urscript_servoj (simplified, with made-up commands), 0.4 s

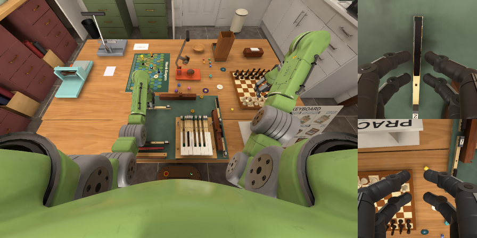R joints 30 12 88 15 117 152 -3, 504 -441 1063, 0 0 -100, 1 100 0, 17, tips 18 -17 146, 18 17 147, -18 16 147, -18 -16 147. L joints 0 15 29 59 47 -130 -134, 573 201 848, 0 0 -100, 100 -1 0, 17, tips 19 17 146, 18 -17 147, -18 -17 147, -18 17 147. Torso joints 738. Base. Head 0 63. Camera 97 -1 1564, 45 0 -89, 0 -100 0
right: servoj([0.5230, 0.2013, 1.5399, 0.2542, 2.0346, 2.6531, -0.0488])
right: rq_move(220)
right: set_thumb([0.018, -0.017, 0.146])
right: set_index([0.018, 0.017, 0.147])
right: set_middle([-0.018, 0.016, 0.147])
right: set_ring([-0.018, -0.016, 0.147])
left: servoj([0.0060, 0.2558, 0.5146, 1.0328, 0.8120, -2.2621, -2.3379])
left: rq_move(220)
left: set_thumb([0.019, 0.017, 0.146])
left: set_index([0.018, -0.017, 0.147])
left: set_middle([-0.018, -0.017, 0.147])
left: set_ring([-0.018, 0.017, 0.147])
set_torso([0.738])
set_base([0.000, 0.000, 0.0000])
set_head([-0.0004, 1.1012])

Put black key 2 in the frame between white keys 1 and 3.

right: set_index([0.018, 0.016, 0.147])
left: servoj([0.0057, 0.2613, 0.4771, 1.0299, 0.7724, -2.1993, -2.3767])
left: rq_move(221)
set_base([0.000, 0.000, 0.0002])
set_head([-0.0001, 1.0983])
